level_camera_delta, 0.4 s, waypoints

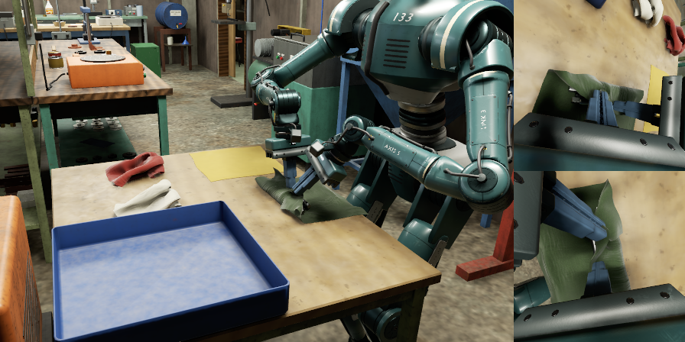R 96 476 1113, 9 98 -19, -92 1 -40, 0. L 112 465 1052, -60 78 17, -32 -43 84, 2. Base. Camera 518, 1 37 93, 100 -2 0

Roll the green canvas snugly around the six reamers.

R500500500 L500500500500500500502 B500500500
